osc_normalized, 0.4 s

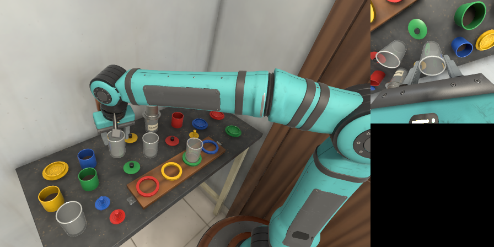R 548 389 115, 18 0 -98, 0 100 0, 57. Camera 32 492 613, 62 -46 -63, -51 -85 12

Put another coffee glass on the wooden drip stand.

[-0.544, -0.158, 0.056, 0.000, 0.000, 0.000, 0.14]
